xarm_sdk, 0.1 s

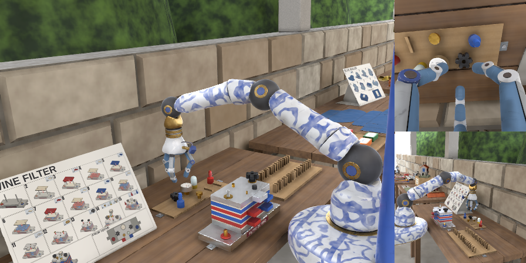R 661 93 106, 0 0 -100, 56 83 0, 47, tips 0 -31 147, 27 16 147, -27 16 146. Base. Camera -229 998 630, 63 -73 -28, -77 -64 -5
arm.set_servo_cartesian([660.6, 92.6, 105.9, -179.8, 0.0, 145.9])
arm.set_gripper_position(278)
arm.move_thumb(0.0, -31.2, 146.5)
arm.move_index(26.9, 15.7, 146.7)
arm.move_middle(-27.4, 15.6, 146.3)
base.move(0.0, 0.0, 0.0)

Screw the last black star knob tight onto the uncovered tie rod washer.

arm.set_servo_cartesian([666.2, 94.2, 90.6, -179.9, 0.5, 149.4])
arm.set_gripper_position(276)
arm.move_index(26.5, 15.6, 146.6)
arm.move_middle(-27.4, 16.0, 146.4)
base.move(-0.1, 0.1, 0.0)
